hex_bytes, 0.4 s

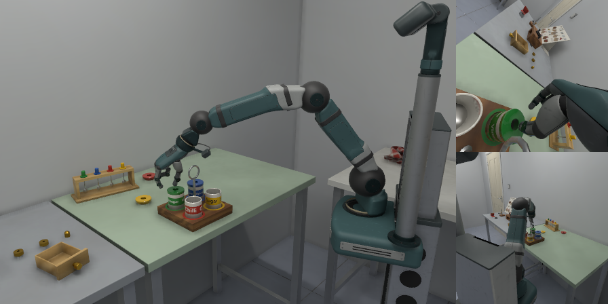R -200 501 1190, -7 97 24, -94 1 -34, 18, tips 15 24 125, 16 70 126, 7 44 68. Base. Camera 614, 0 31 95, 100 0 0

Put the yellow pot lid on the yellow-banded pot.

5A09C58D07A77778588AD7FF79A8007F38638008007FF839800800800
